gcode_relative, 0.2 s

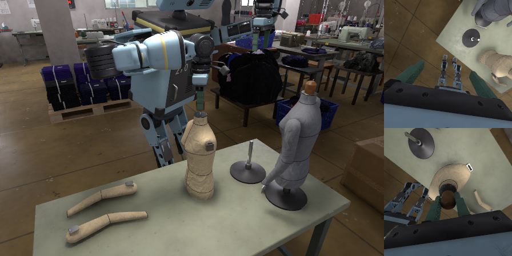R 379 -292 393, 0 0 -100, 50 -86 0, 32. L 411 135 543, 0 0 -100, 0 -100 0, 110. Base. Camera 851 -973 733, -53 71 -47, 80 60 0

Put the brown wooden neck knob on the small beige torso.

T1 G91 G1 X0.3 Y0.1 Z-4.6 A0.0 B0.0 C0.0 S0.0
